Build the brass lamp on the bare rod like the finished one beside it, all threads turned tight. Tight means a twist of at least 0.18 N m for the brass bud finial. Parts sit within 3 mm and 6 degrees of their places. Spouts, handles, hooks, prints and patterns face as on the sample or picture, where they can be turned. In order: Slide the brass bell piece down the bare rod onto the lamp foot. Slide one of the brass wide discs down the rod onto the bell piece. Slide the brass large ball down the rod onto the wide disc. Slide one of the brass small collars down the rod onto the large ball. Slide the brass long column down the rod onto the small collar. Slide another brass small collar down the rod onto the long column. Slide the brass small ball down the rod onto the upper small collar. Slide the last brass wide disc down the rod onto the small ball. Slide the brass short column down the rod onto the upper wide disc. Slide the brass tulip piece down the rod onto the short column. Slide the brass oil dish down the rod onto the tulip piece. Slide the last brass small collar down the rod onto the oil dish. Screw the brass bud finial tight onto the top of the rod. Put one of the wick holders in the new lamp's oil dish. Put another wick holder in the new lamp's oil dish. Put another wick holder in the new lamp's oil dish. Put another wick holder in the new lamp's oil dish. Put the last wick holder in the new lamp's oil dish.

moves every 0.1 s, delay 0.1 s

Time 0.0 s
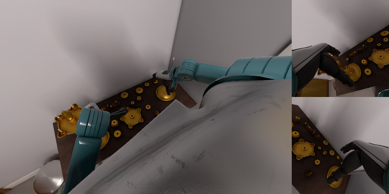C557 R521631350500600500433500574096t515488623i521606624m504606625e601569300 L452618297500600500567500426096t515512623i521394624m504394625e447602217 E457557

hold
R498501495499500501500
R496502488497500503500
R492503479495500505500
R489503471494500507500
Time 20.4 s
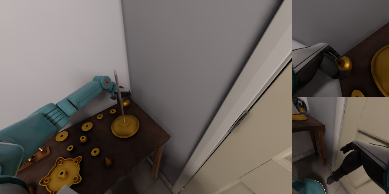C542 R559643238453586521542500591096t515488623i521606624m504606625e574577138 L465631388500600500430500429036t515488625i515421625m506455562e418577307 E524542

L490465491
L489461489
L488456487
L487452486500499500500e474480495
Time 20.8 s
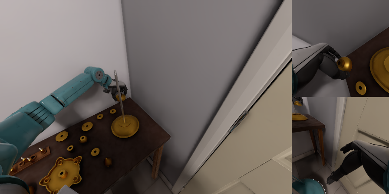C542 R559643238453586521542500591096t515488623i521606624m504606625e574577138 L460615384500600500430500429036t515488625i515421625m506455562e408572305 E524542

L488450485e476478496
L489449485499499500500e479478496
L490448485499498499500
L491448485
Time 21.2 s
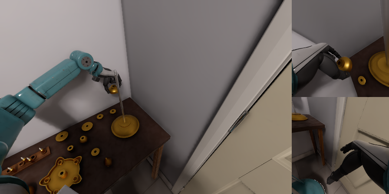C542 R559643238453586521542500591096t515488623i521606624m504606625e574577138 L455594377500600500432500427036t515488625i515421625m506455562e398563304 E524542

L492448484500498500500
L494448484500498500500
L497448484499498500500
L500448483499498500500
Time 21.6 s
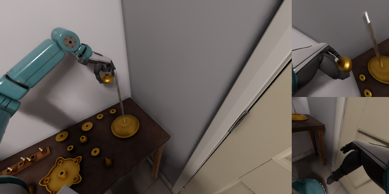C542 R559643238453586521542500591096t515488623i521606624m504606625e574577138 L453573371500600500434500425036t515488625i515421625m506455562e395555304 E524542

L503449482500498500500
L507451481500498500500
L512454480
L518462479500499500500
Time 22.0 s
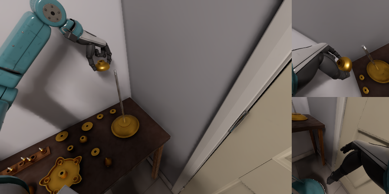C542 R559643238453586521542500591096t515488623i521606624m504606625e574577138 L455552362500600500436500423036t515488625i515421625m506455562e398549308 E524542

L522473478
L524487479
L524497482
L520505485
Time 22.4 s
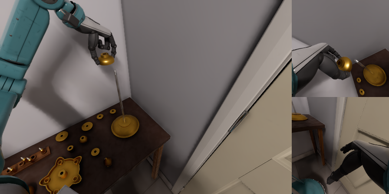C542 R559643238453586521542500591096t515488623i521606624m504606625e574577138 L465546354500600500436500423036t515488625i515421625m506455562e403547312 E524542

L516509488
L511509492
L508506495
L504503497
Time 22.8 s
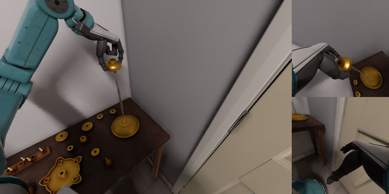C542 R559643238453586522542500591096t515488623i521606624m504606625e574577138 L470550350500600500436500423036t515488625i515421625m506455562e404549312 E524542

hold
hold
Lt501472495
L500499500
L500501500
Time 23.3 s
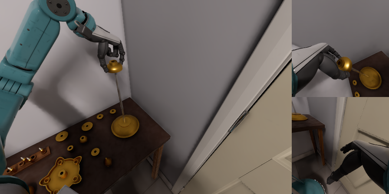C542 R559643238453586521542500591096t515488623i521606624m504606625e574577138 L470550350500600500436500423036t515488625i515421625m506455562e404550312 E524542

L501503499
L501504499
L500504500
L499504500
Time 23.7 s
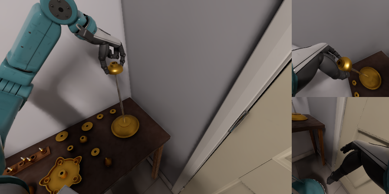C542 R559643238453586521542500591096t515488623i521606624m504606625e574577138 L471552350500600500436500423036t515488625i515421625m506455562e403551312 E524542

L500504500
L500503499
hold
hold
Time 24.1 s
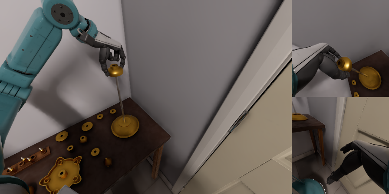C542 R559643238453586521542500591096t515488623i521606624m504606625e574577138 L471554349500600500436500423036t515488625i515421625m506455562e403551311 E524542

L500498500
hold
L500501501497500497500
L499506501494500493500
L497509501492500491500
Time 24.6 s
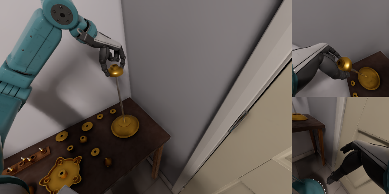C542 R559643238453586521542500591096t515488623i521606624m504606625e574577138 L471555350505600496436500423036t515488625i515421625m506455562e401552310 E524542

L498510501493500491500
L498511501493500491500
L498511501492500490500
L498513501492500490500
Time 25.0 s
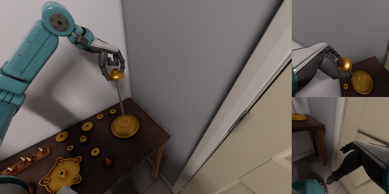C542 R559643238453586522542500591096t515488623i521606624m504606625e574577138 L470560350518597485436500423035t514488624i515421625m506455562e397556306 E524542

L498517501492500491500
L499528501494500494500e488509486
L499540500
L499547500
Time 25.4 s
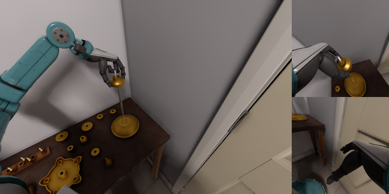C542 R559643238453586522542500591096t515488623i521606624m504606625e574577138 L470572350527593477436500423035t514488624i515420625m506455562e393560301 E524542

L500548500
L500548500
L500548500
L500548500500500499500
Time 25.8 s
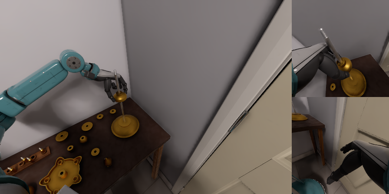C542 R559643238453586521542500591096t515488623i521606624m504606625e574577138 L470592350527594477436499423035t514488624i515421625m506455562e391566295 E524542

L500548500
L499548499
L500548500
L500548500
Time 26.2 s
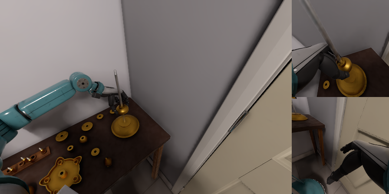C542 R559643238453586521542500591096t515488623i521606624m504606625e574577138 L470613350528593477436500423035t514488624i515421625m506455562e392573291 E524542

L500547500t504473495
L500539500
L500527500
L500516500
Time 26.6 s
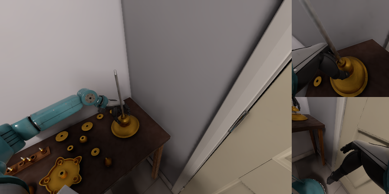C542 R559643238453586521542500591096t515488623i521606624m504606625e574577138 L470630350528593477436500423035t515488625i515421625m506455562e395580288 E524542

L500509500
L500505500
hold
hold
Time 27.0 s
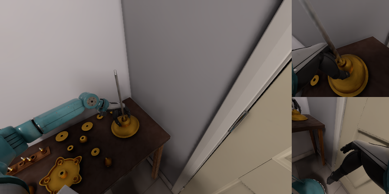C542 R559643238453586522542500591096t515488623i521606624m504606625e574577138 L470633350528593477436500423037t515489624i515419625m506455562e396581288 E524542

L500501499t501482497i501518497
Lt500496500i500504500
L500500500t500501500i500499500
L499499500t500501500i500499500
L497496502t500502500i500499500
L493493505500499500500t500502500i500498500
L490492506500495500500t500506500i500494500m500501503
L487493505500491499500t500510500i500488500m500501506
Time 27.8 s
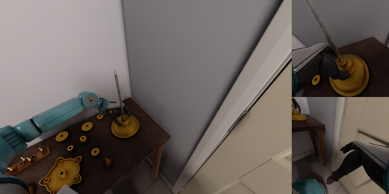C542 R559643238453586522542500591096t515488623i521606624m504606625e574577138 L468631351528593477437500422041t515491625i515417625m506455562e394580288 E524542

L484494505499487499500
L482495507499484498500i500495500m500500506
L483496509498482497500m500500506
L483498511498481496500
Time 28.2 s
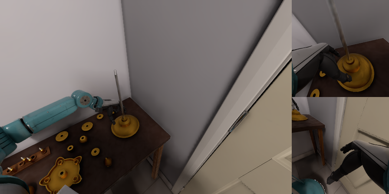C542 R559643238453586522542500591096t515488623i521606624m504606625e574577138 L462628354534592482454500411055t515501625i515406626m506456570e389577284 E524542

L485499511499481496500m500500503
L487501511499481496500
L489502511499481496500
L489504511499481496500
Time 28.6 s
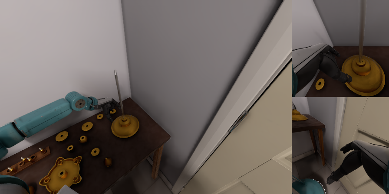C542 R559643238453586522542500591096t515488623i521606624m504606625e574577138 L456628359543590491480500402055t515501625i515406626m506456574e388578280 E524542

L489505509500481496500
L490505508500481496500
L490505506501482496500
L490505504501481496500
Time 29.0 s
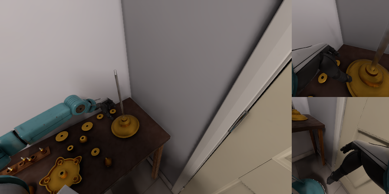C542 R559643238453586522542500591096t515488623i521606624m504606625e574577138 L452630364550587504508500400055t515501625i515406626m506456574e391585275 E524542

L488505501501481497500
L486505498501481498500
L483505494500481499500
L479505490500481499500
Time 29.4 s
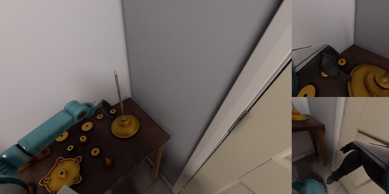C542 R559643238453586522542500591096t515488623i521606624m504606625e574577138 L446632364550584519535500406055t515501625i515406626m506456574e396594266 E524542

L472504483500481500500
L466504476500481501500
L461503472499483502500
L458503470498486502500
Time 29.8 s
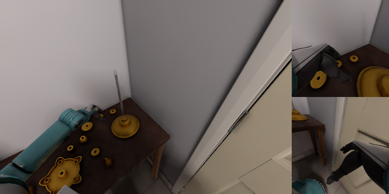C542 R559643238453586522542500591096t515488623i521606624m504606625e574577138 L433633357543584532560500420055t515501625i515406626m506456574e398598252 E524542

L460502471498490502500
L466502475499493502500e490489472
L474502482499496501500
L482501488499497501500
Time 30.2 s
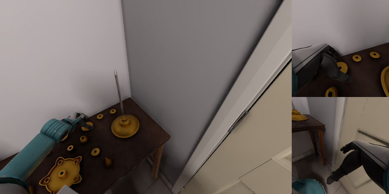C542 R559643238453586522542500591096t515488623i521606624m504606625e574577138 L417634346536586536570500429055t515501625i515406626m506456574e394594240 E524542

L491501494
hold
L500500500
hold
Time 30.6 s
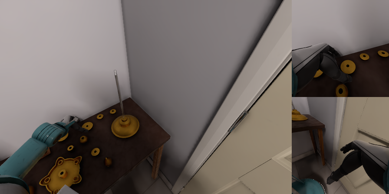C542 R559644238453586522542500591096t515488623i521606624m504606625e574577138 L413635343535587536571500430055t515501625i515406626m506456574e394593238 E524542

L501501501t500498500i500502500
L502507503t500492500i500507500
L503514506t500498500i500502500
L503516507t500491500i500508500m500500498
L503513507t500497500i500503500m500500501
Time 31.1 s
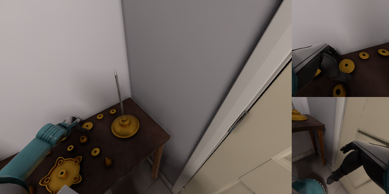C542 R559644238453586522542500591096t515488623i521606624m504606625e574577138 L414639346535587536571500430047t515495625i515411626m506456573e396596240 E524542

L502511505t500496500i500503500m500500501
L502509504t500496500i500504500m500500501
L501506503t500488499i501512499m500500497
L501504502t500499500i500501500m500501500
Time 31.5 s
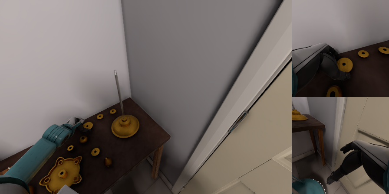C542 R559644238453586522542500591096t515488623i521606624m504606625e574577138 L415643347535587536571500430037t515489624i515419625m506456573e398597242 E524542

L500502501t500502500i500496500m500500501
Lt500504500i500495500
hold
Lt499503500i500498500
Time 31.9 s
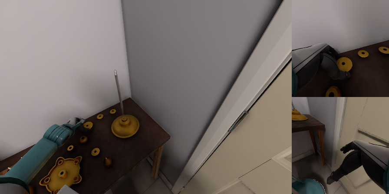C542 R559644238453586522542500591096t515488623i521606624m504606625e574577138 L415643348535587536571500430040t516491624i515415625m506456574e398597242 E524542

Lt499498500i500502500
Lt499495500i500505500
L500500500
Li500505500
Lt499501500i499500500
Lt500494500i501507500m500500499
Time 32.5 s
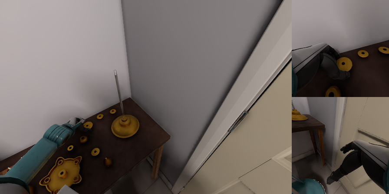C542 R559644238453586522542500591096t515488623i521606624m504606625e574577138 L415643348535587536571500430034t516487625i515420626m506456573e398597242 E524542

Lt500486498i501514498m500500497
Lt501479497i502520497
Lm500500497
Lt501478496i502521496m500500497
Lm500500497
L500499500m500500497
L500497500
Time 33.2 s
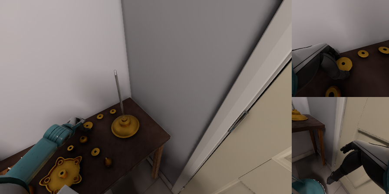C542 R559644238453586522542500591096t515488623i521606624m504606625e574577138 L415643348535587536571500430033t516486624i515421625m506456568e398597242 E524542

L501494500t501479497m500500497
L504488502
L508482505500501500500m500500497
L514473508500502500500e494496513
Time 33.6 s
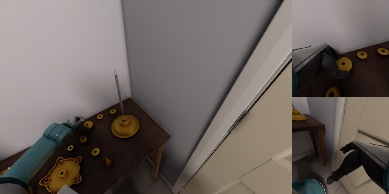C542 R559643238453586522542500591096t515488623i521606624m504606625e574577138 L417639348535587535571500430033t515486624i515421625m506456565e398597243 E524542

L518466509500503500500e493496517
L521459511500503500500m500499498e493495522
L522455512500504500500e493494528
L523453513500506500500e493492531
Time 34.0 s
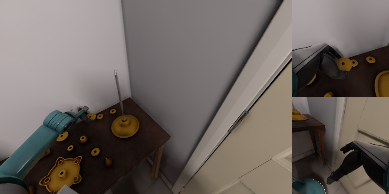C542 R559643238453586522542500591096t515488623i521606624m504606625e574577138 L426623353537587534568500427034t515486624i515421625m506455563e395595252 E524542

L522453512500507500500e493490533
L521452512500507500500e493487535
L520452512500508500500e494485537
L520452511500509500500e495482537
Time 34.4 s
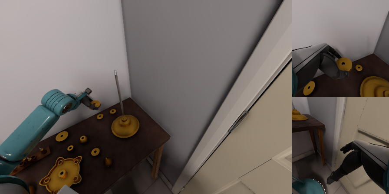C542 R559643238453586522542500591096t515488623i521606624m504606625e574577138 L435603358540587530560500420034t515486624i515421625m506455562e392590267 E524542

L520452510500510500500e496479537
L519451510500511499500e496476536
L518450509500512499500
L518450508500513500500
